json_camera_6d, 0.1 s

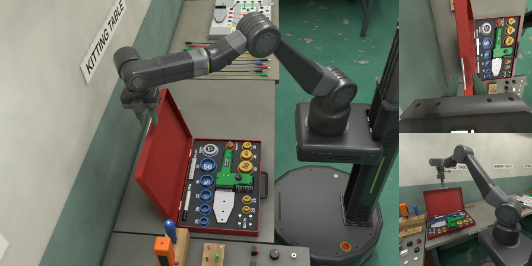R -161 -39 1253, 16 69 71, 98 -1 -21, 32. Base. Camera 1191, -9 -69 -72
{"arm": {"position": [-0.161, -0.039, 1.253], "rotation": [0.133, -0.726, 0.675, 0.979, -0.012, -0.205], "gripper": 0.032}, "base": [0.000, 0.000, 0.000]}

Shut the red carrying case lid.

{"arm": {"position": [-0.155, -0.030, 1.261], "rotation": [0.132, -0.725, 0.676, 0.979, -0.011, -0.204], "gripper": 0.033}, "base": [0.000, 0.000, 0.000]}
